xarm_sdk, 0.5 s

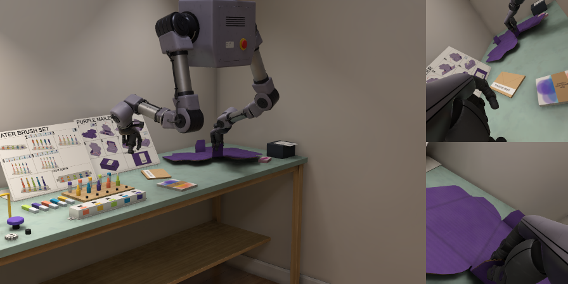R 397 -487 75, 7 -2 -100, 94 -34 7, 0, tips 15 39 124, 21 51 126, 5 50 125, -11 49 121, -28 48 108. L 320 167 173, 4 -7 -100, -50 86 -9, 26, tips 15 -19 108, 23 -75 110, 5 -44 75, -11 -40 66, -27 -38 60. Base. Camera -1438 1822 693, 61 -77 -19, -78 -63 0
right.set_servo_cartesian([396.8, -487.3, 74.8, 176.0, -0.4, 70.0])
right.set_gripper_position(0)
right.move_thumb(14.9, 39.0, 123.5)
right.move_index(20.7, 50.7, 125.7)
right.move_middle(5.0, 49.9, 124.6)
right.move_ring(-10.9, 48.7, 121.2)
right.move_little(-28.2, 47.6, 108.3)
left.set_servo_cartesian([320.0, 167.1, 173.3, -175.1, 0.0, -149.7])
left.set_gripper_position(227)
left.move_thumb(15.3, -18.6, 108.2)
left.move_index(23.4, -74.8, 110.0)
left.move_middle(5.0, -43.6, 74.6)
left.move_ring(-11.3, -40.0, 66.4)
left.move_little(-27.0, -37.7, 59.9)
base.move(0.0, 0.0, 0.0)

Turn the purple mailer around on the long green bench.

right.set_servo_cartesian([417.8, -470.6, 74.9, 175.8, 0.1, 62.1])
right.move_thumb(20.9, 78.1, 100.5)
right.move_index(17.7, 21.0, 108.9)
right.move_middle(5.0, 38.9, 118.7)
right.move_ring(-10.9, 45.3, 119.7)
right.move_little(-29.2, 46.5, 108.0)
left.set_servo_cartesian([319.5, 167.0, 173.2, -175.0, -0.1, -149.8])
left.set_gripper_position(226)
left.move_thumb(15.2, -18.7, 108.2)
left.move_index(23.8, -75.1, 109.9)
left.move_middle(5.0, -44.1, 74.4)
left.move_ring(-11.3, -39.5, 66.1)
left.move_little(-27.0, -37.6, 60.2)
base.move(-0.1, 0.1, 0.0)
